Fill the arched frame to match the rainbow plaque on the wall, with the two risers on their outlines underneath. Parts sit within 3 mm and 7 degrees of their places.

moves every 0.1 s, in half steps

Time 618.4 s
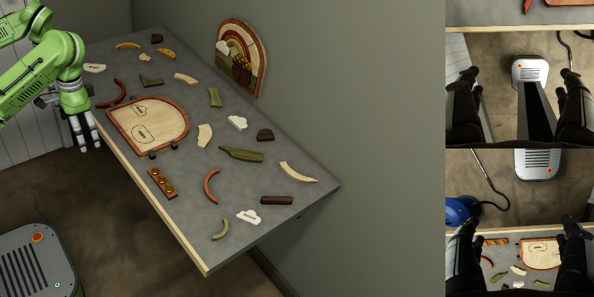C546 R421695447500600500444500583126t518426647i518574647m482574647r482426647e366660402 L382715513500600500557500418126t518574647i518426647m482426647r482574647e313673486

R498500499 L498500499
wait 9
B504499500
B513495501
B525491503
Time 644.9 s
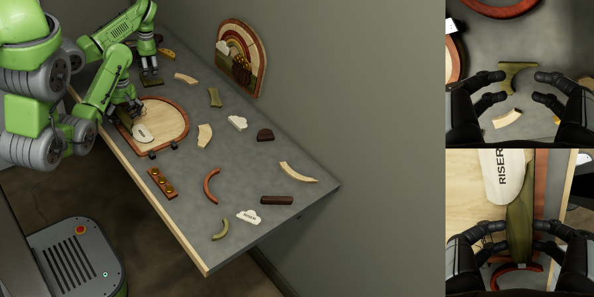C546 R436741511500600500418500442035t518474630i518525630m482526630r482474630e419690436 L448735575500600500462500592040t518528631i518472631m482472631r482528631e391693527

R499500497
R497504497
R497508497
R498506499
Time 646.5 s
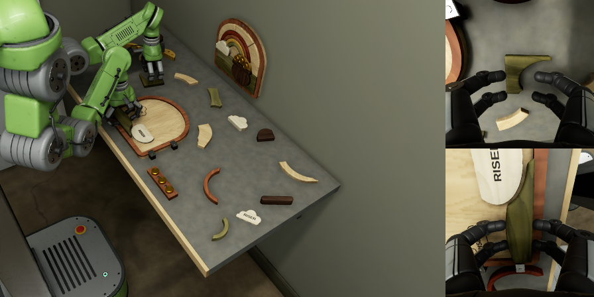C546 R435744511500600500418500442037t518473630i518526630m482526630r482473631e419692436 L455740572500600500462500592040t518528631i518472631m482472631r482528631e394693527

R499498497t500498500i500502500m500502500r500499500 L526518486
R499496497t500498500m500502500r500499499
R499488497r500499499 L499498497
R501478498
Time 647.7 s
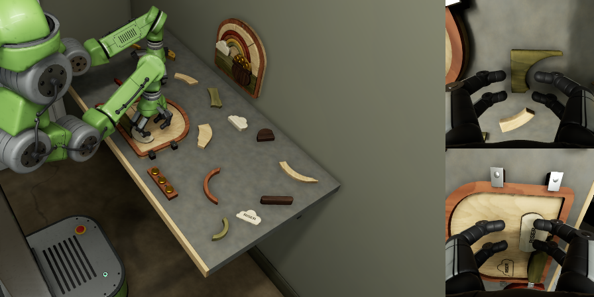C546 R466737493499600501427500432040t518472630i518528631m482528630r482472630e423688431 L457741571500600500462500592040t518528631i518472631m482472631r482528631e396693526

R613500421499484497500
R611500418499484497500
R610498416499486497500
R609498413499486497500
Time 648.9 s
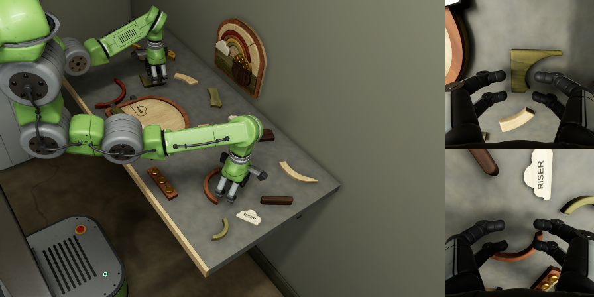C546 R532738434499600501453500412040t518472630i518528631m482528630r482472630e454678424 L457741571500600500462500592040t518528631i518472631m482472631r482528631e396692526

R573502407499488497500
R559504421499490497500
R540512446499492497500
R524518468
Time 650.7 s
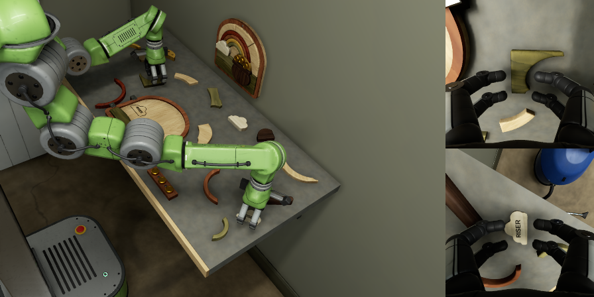C546 R545741418500600500459500409040t518472630i518528631m482528630r482472630e467674418 L457742571502600496462505592040t518528631i518472631m482472631r482528631e395693527

L494512500483498494500
L494514500487498495500
L496514499493500495500
L496512499
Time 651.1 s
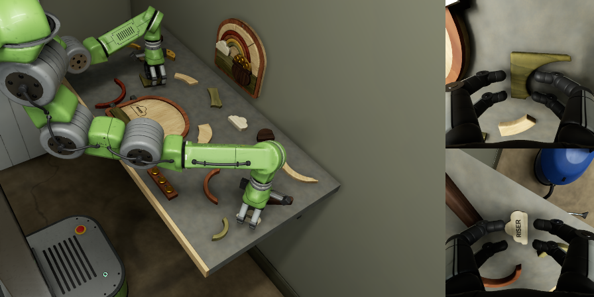C546 R545741418500600500459500409040t518472630i518528631m482528630r482472630e467674418 L457745571505599488461513591040t518528631i518472631m482472631r482528631e395693529

L496508499
L498504499
hold
L497500501
Lt500497500i500503500m500503500r500497500
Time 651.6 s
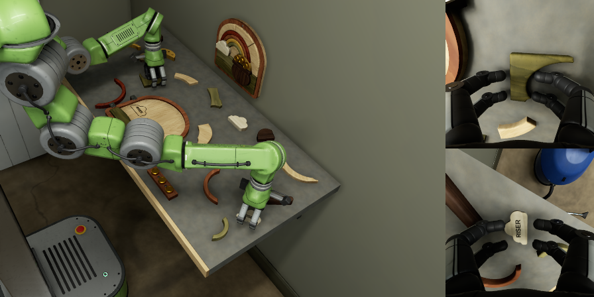C546 R545741418500600500459500409040t518472630i518528631m482528630r482472630e467674418 L457746571505599488461513591040t518528631i518472631m482472631r482528631e394693529

Lt500495500i500505500m500505500r500495500
Lt500495500i500505500m500505500r500495500
Li500505500m500505500r500495500
Lt500503500i500502500m500501500r500499500
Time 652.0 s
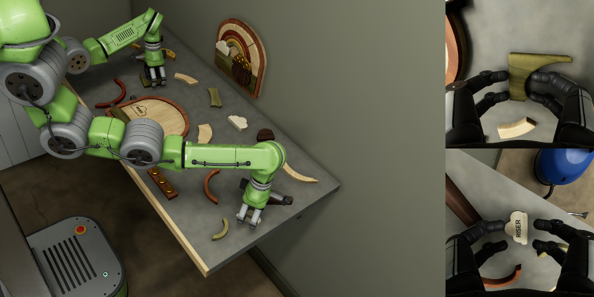C546 R545741418500600500459500409040t518472630i518528631m482528630r482472630e467674418 L457746571505599488461513591031t518523631i518476631m482476631r482524631e394693529

Lt500500499i500504498m500504498r500496498
Lt500497498i500508496m500508496r500492496
Lt500494497i500510495m500511494r500488494
Lm500510496
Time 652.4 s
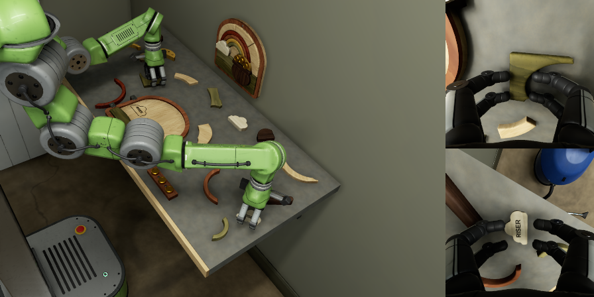C546 R545741418500600500459500409040t518472630i518528631m482528630r482472630e467674418 L457746571505599488461513591029t518524630i518479630m482478630r482523631e394693529

hold
hold
L496492499
L496482499498500499500
L498476499496500499500
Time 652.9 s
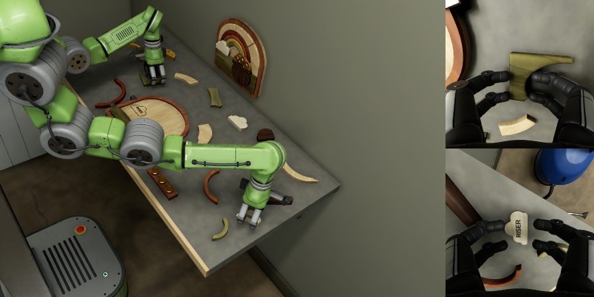C546 R545741418500600500459500409040t518472630i518528631m482528630r482472630e467674418 L457744571506599487461514591029t518524630i518479630m482478630r482523631e394693529

L498476499494500498500
L499476491
L499478478498498499500
L501474454500496500500
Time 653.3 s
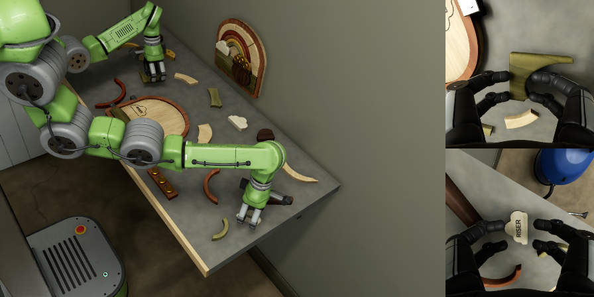C546 R545741418500600500459500409040t518472630i518528631m482528630r482472630e467674418 L457740568507599485461516591029t518524630i518479630m482478630r482523631e394692529

L503472431500494500500
L507482407500492500500
L509492391499490502500
L507498384497490501500
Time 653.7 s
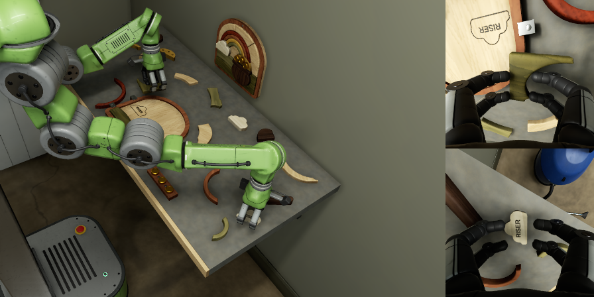C546 R545741418500600500459500409040t518472630i518528631m482528630r482472630e467674418 L459736550507599486455515588029t518524630i518479630m482478630r482523631e391696519

L508500382498490499500
L509500382498490499500
L509500382498490499500
L508500382498490499500
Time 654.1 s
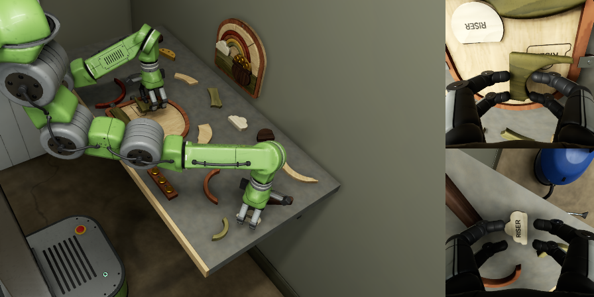C546 R545741418500600500459500409040t518472630i518528631m482528630r482472630e467674418 L461736521509599487448516584029t518524630i518479630m482478630r482523631e387701508

L508500382497490501500
L508498382497490501500
L508498386498490499500
L507500401498492499500
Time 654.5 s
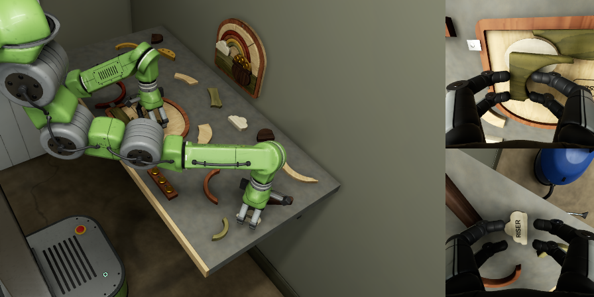C546 R545741418500600500459500409040t518472630i518528631m482528630r482472630e467674418 L464736496509599488442515580029t518524630i518479630m482478630r482523631e386703500

L506500417498494499500
L503506442498496499500
L500514464
L499510485i500508497r500488494
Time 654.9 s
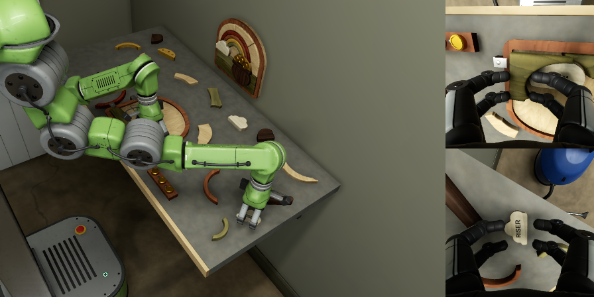C546 R545741418500600500459500409040t518472630i518528631m482528630r482472630e467674418 L465738484509599487440516578029t518524630i518479630m482478630r482523631e387703496

hold
hold
hold
hold
R497500501 L497500501500498500500
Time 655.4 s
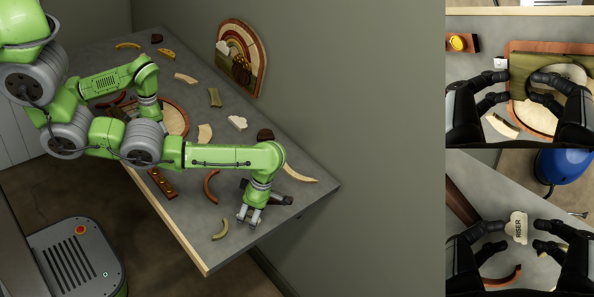C546 R545741418500600500459500409040t518472630i518528631m482528630r482472630e467674418 L465738484509599487440516578029t518524630i518479630m482478630r482523631e386704496

R497504503 L499502502
R495506507500498500500 L501502503501498498500
R496508505 L499502502
R495508502 L497504501
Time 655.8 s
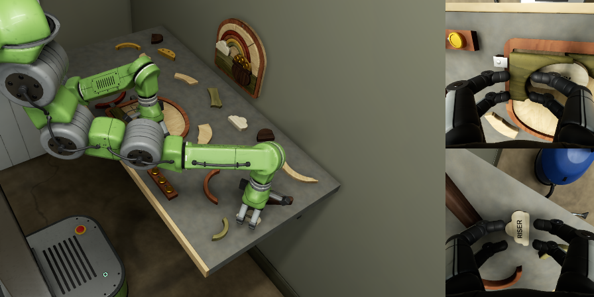C546 R545743419500600500460500408040t518472630i518528631m482528630r482472630e467675418 L465739484510599487439516577029t518524630i518479630m482478630r482523631e386704496

R495508502 L496506499
R495510502 L496506501
R497510501 L497504501
R497508501 L497504503
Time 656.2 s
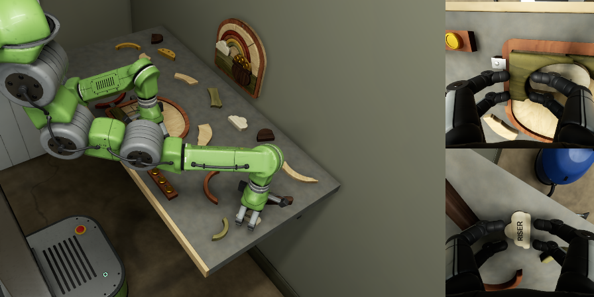C546 R544745419500600500460500408040t518472630i518528631m482528630r482472630e467676418 L465740484510599488439516577029t518523630i518478630m482478630r482523630e386704496

R497508501t500501500i500498499m500499500r500501500 L497506503
Rt500505500i500494499m500495500r500504500 L495508502
L496510501m500511495
Ri500495500m500495500r500504500 L496508499t500498500i500507497m500508496r500492497
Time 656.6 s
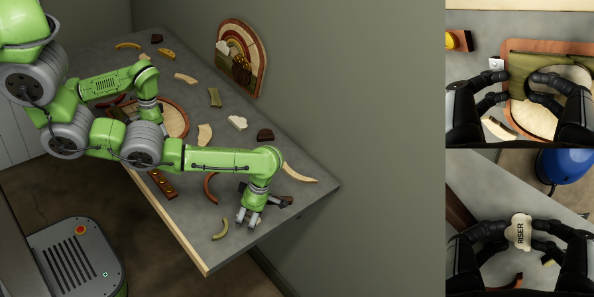C546 R544747419500600500460500408032t518476630i518524630m482524630r482475630e467677418 L465742485510599488438516577029t518522628i518477631m482477632r482522629e385705496

Rt500502500i500495500m500495500r500504500 L496504494i500508496m500510495
Rt500502500i500495500m500495500r500504500 Lt500499501i500508497m500509495
Rt500498500i500500501m500500501r500504500 Lt500498500i500509496m500510494r500492497
R498500499r500505500 L496502499t500497500i500510496m500511494r500490497
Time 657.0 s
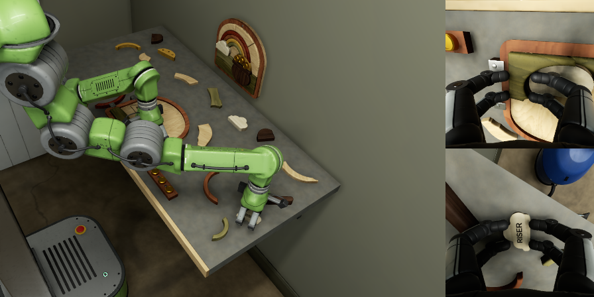C546 R544747419500600500460500408029t518477631i518521631m482522631r482477631e467677418 L465743484510599488439516577029t518523629i518478631m482477632r482522629e385705496

Rm500501500 Lt500497499i500510495m500512493
Rt500499500i500500499r500505500
Rr500505499
Rr500505499 L496500499
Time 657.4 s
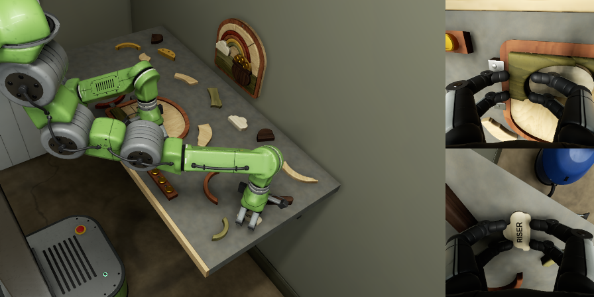C546 R544747419500600500460500408032t518474630i518522630m482523631r482481631e467677418 L465743484510599488439516577029t518523629i518478631m482477632r482522629e385705496

Rt500503500i500499500m500498499r500501499 L496494499
Rt500505499i500495499m500494498r500505498 L496486499498500499500
Rt500506498i500493497m500492496r500507496 L496480499
Rt500507498i500492497m500491497 L497476501
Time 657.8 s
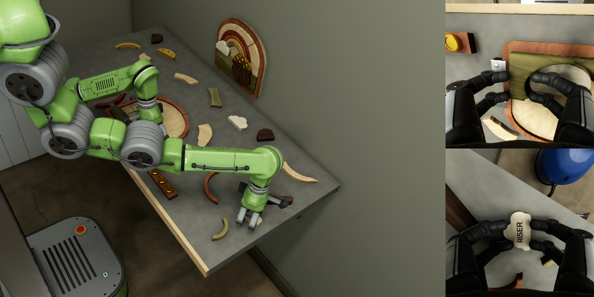C546 R544747419500600500460500408031t519475631i518522630m482522631r482482631e467677418 L465741484510599487439516577029t518524630i518479630m482478630r482523630e386704496

Rr500508496 L497482501i500509497
Rm500492497 Lm500510495
Rt500506497
hold
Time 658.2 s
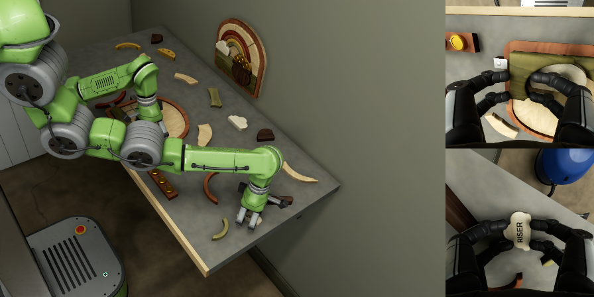C546 R544747419500600500460500408030t519476631i518522630m482522631r482482631e467677418 L464738484510599487439516577029t518524630i518479630m482478630r482523631e386704496

Rt500507496i500491496m500491496
Ri500489495m500489496r500510495 L499502502
Ri500490496m500490497r500509496 L502504505
Rt499506497i500492497m500492497r500508497 L502504505
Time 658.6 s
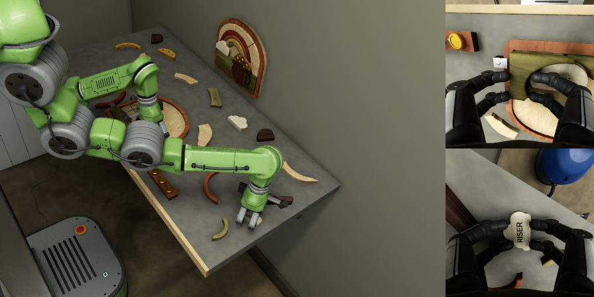C546 R544747419500600500460500408030t519476631i518522630m482522631r482482631e467677418 L465739485510599487439516577029t518524630i518479630m482478630r482523631e386704496

Ri500491496m500491497r500508496 L499506502
Rt500507497i500490496r500509496 L498506499
Rt500508496i500489495m500489496r500510495 L498506499
Rt500508496i500490496m500490496r500509496 L497504501
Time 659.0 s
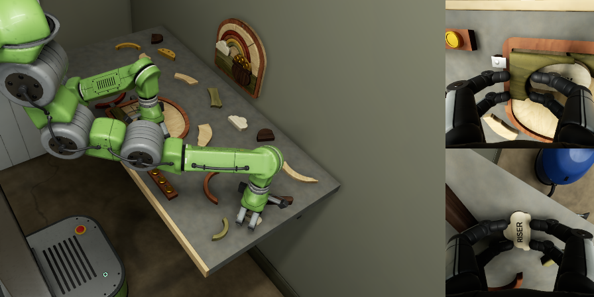C546 R544747419500600500460500408030t519476631i518522630m482522631r482482631e467677418 L465741485510599487439516577029t518524630i518479630m482478630r482523631e386704496

Rt500506497i500491496m500492497r500508496 L497506501
L497506501
Rt499507497m500491497r500509496 L496506499
Rt499507496i500490495m500490496r500510495 L496504499
